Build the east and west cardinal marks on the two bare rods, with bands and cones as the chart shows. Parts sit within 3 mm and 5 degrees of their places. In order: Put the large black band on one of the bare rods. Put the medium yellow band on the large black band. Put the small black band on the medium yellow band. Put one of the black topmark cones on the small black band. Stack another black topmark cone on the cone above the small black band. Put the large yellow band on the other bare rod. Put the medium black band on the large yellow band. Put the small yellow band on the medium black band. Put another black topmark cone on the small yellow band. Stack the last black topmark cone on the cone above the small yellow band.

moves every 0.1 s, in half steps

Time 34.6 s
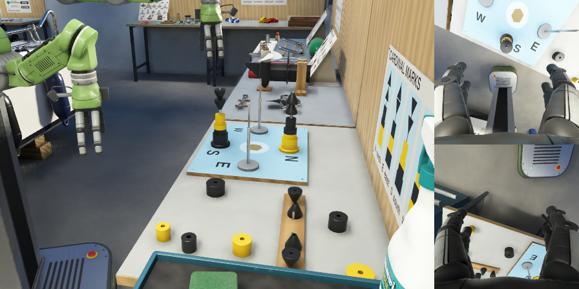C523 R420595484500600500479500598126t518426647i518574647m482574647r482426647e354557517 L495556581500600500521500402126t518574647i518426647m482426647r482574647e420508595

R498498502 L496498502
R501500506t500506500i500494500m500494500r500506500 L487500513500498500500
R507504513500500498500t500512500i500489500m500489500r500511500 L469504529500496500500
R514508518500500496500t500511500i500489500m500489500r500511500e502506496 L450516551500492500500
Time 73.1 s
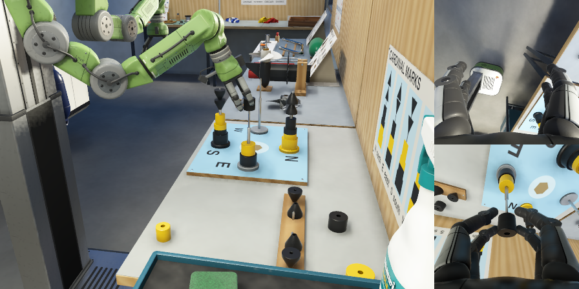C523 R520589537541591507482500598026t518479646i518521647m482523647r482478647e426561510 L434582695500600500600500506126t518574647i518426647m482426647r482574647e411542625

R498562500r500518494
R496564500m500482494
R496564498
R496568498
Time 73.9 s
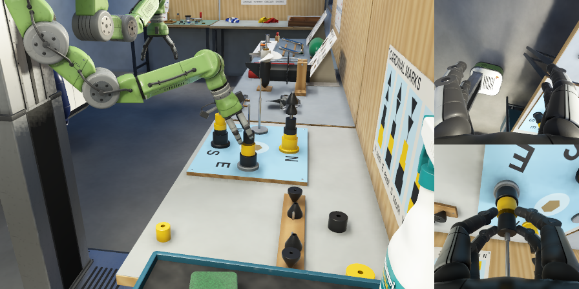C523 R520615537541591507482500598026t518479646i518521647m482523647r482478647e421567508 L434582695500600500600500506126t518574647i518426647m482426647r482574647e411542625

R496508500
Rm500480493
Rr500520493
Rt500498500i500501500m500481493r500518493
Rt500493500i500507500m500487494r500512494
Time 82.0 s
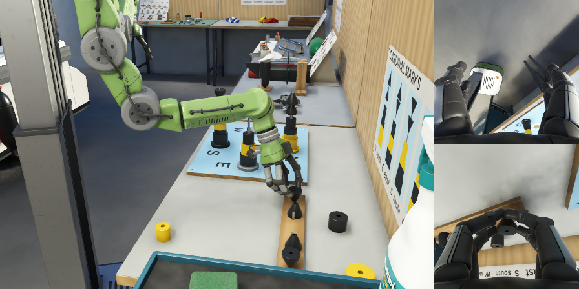C523 R549636487535591476558500582000t518492641i518503639m482524646r482477646e451575488 L406582689500600500590500543126t518574647i518426647m482426647r482574647e410542615

R498472498i500519508r500502501
R498448500m500497501
R495434506500494500500
R493434509500490500500m500495499r500505499
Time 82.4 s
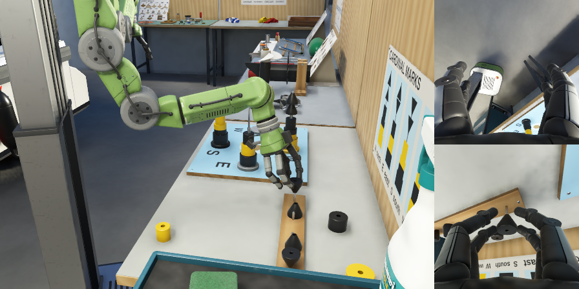C523 R548626488535591477556500583027t518479646i518521646m482525648r482475648e451575488 L406582689500600500590500543126t518574647i518426647m482426647r482574647e410542615

R493458505500492500500m500494499
Rm500494498r500506498
R498498498m500494498
Rm500493498r500507498
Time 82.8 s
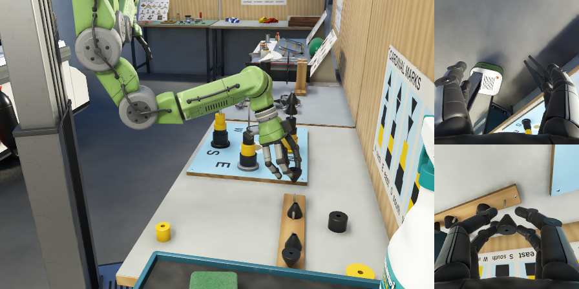C523 R548621489536591478553500585027t518478646i518522647m482525647r482475647e450575488 L406582689500600500590500543126t518574647i518426647m482426647r482574647e410542615

R496496502500498500500
R486474517500488500500m500492498r500508498
R474446533500478500500
R465430549500470500500m500491498r500509498
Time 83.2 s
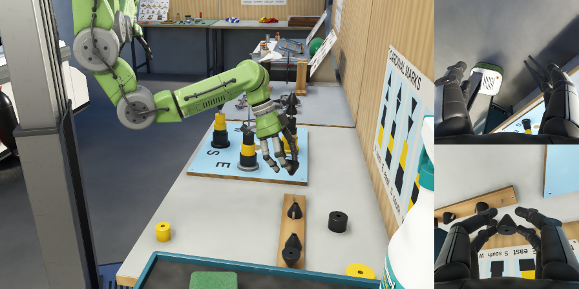C523 R545615493538591481546500589027t518478646i518522647m482524647r482475647e448574488 L406582689500600500590500543126t518574647i518426647m482426647r482574647e410542615

R458424556500466500500
R457420560500464500500m500490497r500510498
R459418560500464502500
R459420560500464502500r500510497
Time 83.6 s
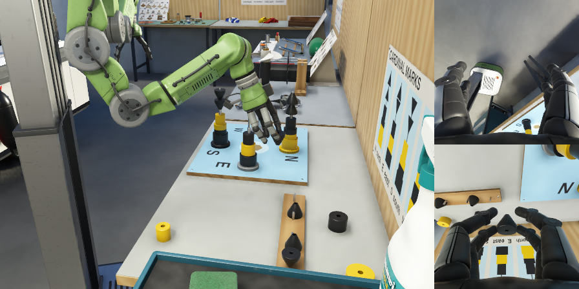C523 R536598506542590491522500598027t518478646i518522647m482524647r482476647e444573489 L406582689500600500590500543126t518574647i518426647m482426647r482574647e410542615

R461422562500464502500m500489497r500511497
R461426566500462502500
R458430570500462500500r500512497
R458444574502464500500m500488496r500512496
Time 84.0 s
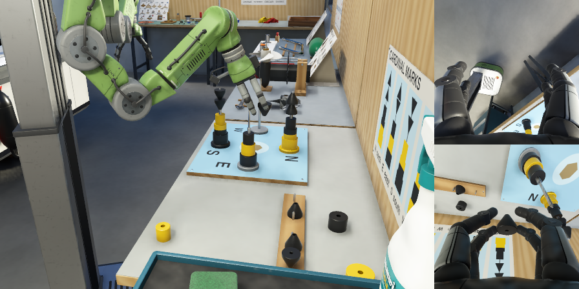C523 R529584519543590500498501600027t518478646i518522647m482524647r482476647e444569491 L406582689500600500590500543126t518574647i518426647m482426647r482574647e410543615

R460460576502464502500
R467482565500470502500r500513496
R475500548500478500500m500487496
R485504527502486500500r500513496
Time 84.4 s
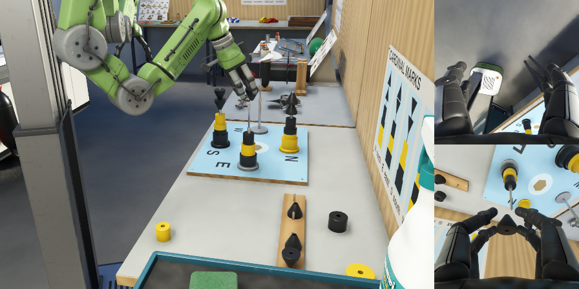C523 R521578535541591510473501596027t518478646i518522647m482524647r482476647e444567493 L406582689500600500590500543126t518574647i518426647m482426647r482574647e410543615

Rr500514496
Rm500486496
hold
Rm500485496r500515495
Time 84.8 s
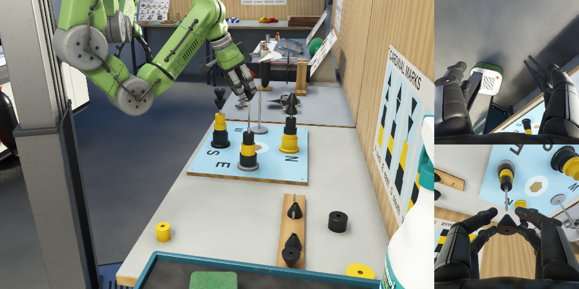C523 R520578536540591512471500596027t518478646i518522647m482524647r482476647e444568493 L406582689500600500590500543126t518574647i518426647m482426647r482574647e410542615

R498500498
R496504498
R496510496m500484495r500516495
R496516496
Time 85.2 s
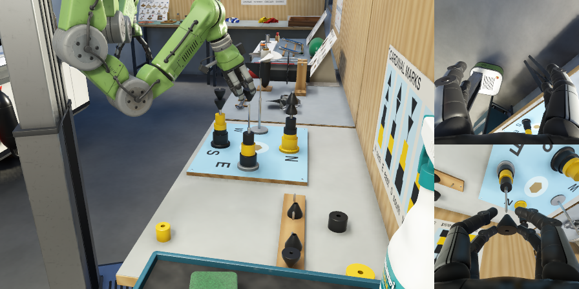C523 R520579536540591512471500596027t518478646i518522647m482524647r482476647e444568493 L406582689500600500590500543126t518574647i518426647m482426647r482574647e410542615

R498524496m500483495
R498532498
R498540498r500517495
R498548498m500482494
